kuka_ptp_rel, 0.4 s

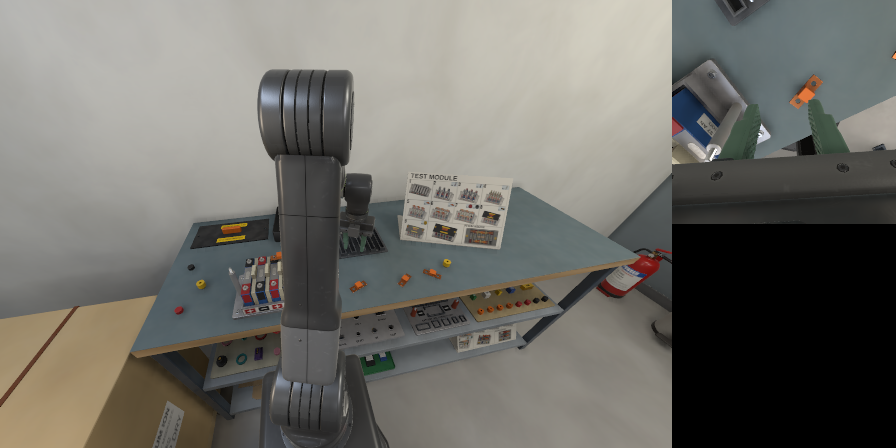R joints 17 26 96 1 57 8, 447 -183 157, 0 1 -100, -43 -90 -1, 44. Torso joints 530. Base. Head -11 38. Camera -84 -17 684, 77 -15 -62, -19 -98 0

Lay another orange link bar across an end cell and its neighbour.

PTP_REL {A1 12.85, A2 6.75, A3 -5.19, A4 -0.35, A5 -1.81, A6 -38.09}
